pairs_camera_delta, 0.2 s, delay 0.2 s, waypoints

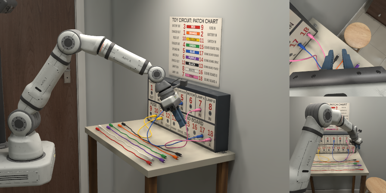R 153 107 1679, 47 88 3, -30 19 -93, 22. Base. Camera 592, 1 -98 -20

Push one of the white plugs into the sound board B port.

position x=-77 y=+24 z=-16 rotation rx=-0.6 ry=+17.1 rz=+4.3 | base forward=+0 left=+0 turn_left=+0.0
